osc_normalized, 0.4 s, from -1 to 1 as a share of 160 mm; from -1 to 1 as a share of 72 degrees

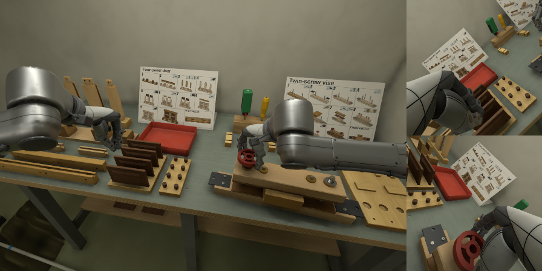R 595 -160 979, 0 -1 -100, 96 29 0, 71, tips 12 8 134, 27 95 136, 7 95 135, -11 45 62. L 573 240 1053, 0 0 -100, -94 34 0, 0, tips 18 -45 134, 26 -55 135, 6 -53 135, -11 -45 65. Base. Head -1 37. Camera 142 -2 1414, 79 -2 -61, -2 -100 0

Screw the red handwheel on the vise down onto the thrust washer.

[-0.001, -0.004, -0.007, -0.003, 0.003, 0.602, -0.44, -0.006, -0.004, 0.001, -0.006, -0.008, 0.000, 0.000, 0.000, 0.000, 0.000, -0.008, 0.039, 0.000, 0.000, 0.000, 0.000, 0.000, 0.000, 1.00, 0.000, 0.000, 0.000, 0.000, 0.000, 0.000, 0.000, 0.000, 0.000, 0.000, 0.000, 0.000, 0.000, 0.000, 0.001, 0.000, 0.000]
